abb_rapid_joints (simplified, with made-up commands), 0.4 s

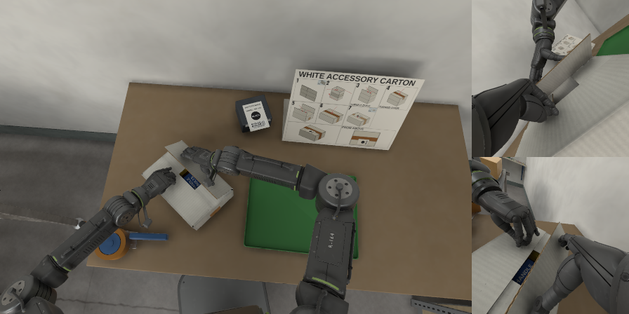R joints 72 36 -94 94 72 -35 33, 522 -19 138, -19 27 -94, 81 59 0, 81, tips 12 -31 89, 17 113 88, 4 111 91, -10 111 88, -26 105 70. L joints 38 48 -67 103 65 -15 -12, 504 69 114, 28 -39 -88, -51 71 -48, 0, tips 11 -48 99, 17 -36 102, 3 -45 107, -10 -42 102, -23 -70 93. Torso joints 760. Base. Camera 237 -105 1066, 32 -5 -95, -17 -99 0
T_ROB_R: MoveAbsJ [71.9,35.6,-94.1,94.3,71.8,-35.5,32.9], v10, fine, tool0;
T_ROB_R: g_MoveTo 80.6;
T_ROB_R: Set_thumb [12.3,-31.5,88.5];
T_ROB_R: Set_index [17.3,112.8,87.7];
T_ROB_R: Set_middle [3.6,110.5,90.9];
T_ROB_R: Set_ring [-10.4,110.8,88.1];
T_ROB_R: Set_little [-25.6,104.8,70.3];
T_ROB_L: MoveAbsJ [37.8,47.9,-66.7,103.0,64.6,-14.8,-11.8], v10, fine, tool0;
T_ROB_L: g_MoveTo 0.0;
T_ROB_L: Set_thumb [10.8,-48.0,98.9];
T_ROB_L: Set_index [16.6,-35.6,102.0];
T_ROB_L: Set_middle [2.8,-45.4,106.7];
T_ROB_L: Set_ring [-10.2,-41.8,102.3];
T_ROB_L: Set_little [-22.7,-70.3,92.9];
Set_torso [760.5];
Set_base [0.0,0.0,0.0];

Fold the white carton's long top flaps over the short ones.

T_ROB_R: MoveAbsJ [68.0,32.0,-95.9,92.8,59.1,-35.3,40.2], v150, fine, tool0;
T_ROB_R: Set_thumb [13.3,-31.3,88.7];
T_ROB_R: Set_index [19.3,107.8,90.8];
T_ROB_R: Set_middle [2.9,109.9,91.5];
T_ROB_R: Set_ring [-10.5,111.4,87.5];
T_ROB_R: Set_little [-25.5,105.1,69.6];
T_ROB_L: MoveAbsJ [37.9,47.7,-67.3,102.2,65.2,-14.7,-12.4], v20, fine, tool0;
T_ROB_L: Set_thumb [14.9,-61.9,89.6];
T_ROB_L: Set_index [17.2,-25.4,95.6];
T_ROB_L: Set_middle [3.8,-32.7,100.1];
T_ROB_L: Set_ring [-10.3,-41.6,102.4];
T_ROB_L: Set_little [-22.6,-73.4,91.8];
Set_torso [759.6];
Set_base [0.0,0.1,0.0];
